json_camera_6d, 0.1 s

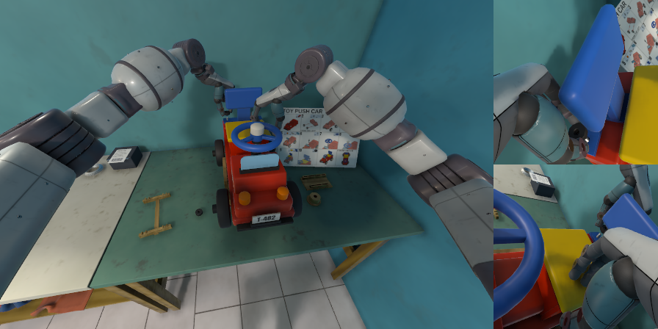R 77 -139 629, 1 75 67, -81 -38 44, 52, tips 21 22 153, 33 94 155, 9 94 154. L -91 -246 747, 5 78 62, -65 50 -57, 13, tips 21 -35 153, 23 -80 155, 9 -56 79. Base. Head -9 41. Camera 1415, 0 -75 -66
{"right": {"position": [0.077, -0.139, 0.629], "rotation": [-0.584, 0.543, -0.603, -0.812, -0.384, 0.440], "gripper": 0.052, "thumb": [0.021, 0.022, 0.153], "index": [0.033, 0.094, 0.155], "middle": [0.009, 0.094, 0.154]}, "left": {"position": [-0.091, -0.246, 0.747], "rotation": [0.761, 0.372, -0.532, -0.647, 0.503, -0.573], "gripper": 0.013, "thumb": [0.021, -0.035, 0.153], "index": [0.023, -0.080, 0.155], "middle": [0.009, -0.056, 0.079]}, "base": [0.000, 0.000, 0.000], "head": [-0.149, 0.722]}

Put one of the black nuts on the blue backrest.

{"right": {"position": [0.076, -0.139, 0.629], "rotation": [-0.584, 0.543, -0.603, -0.812, -0.384, 0.440], "gripper": 0.051, "thumb": [0.021, 0.022, 0.153], "index": [0.034, 0.094, 0.155], "middle": [0.009, 0.094, 0.154]}, "left": {"position": [-0.091, -0.246, 0.747], "rotation": [0.761, 0.372, -0.532, -0.647, 0.504, -0.573], "gripper": 0.000, "thumb": [0.023, -0.047, 0.150], "index": [0.025, -0.067, 0.152], "middle": [0.009, -0.056, 0.079]}, "base": [0.000, 0.000, 0.000], "head": [-0.152, 0.720]}
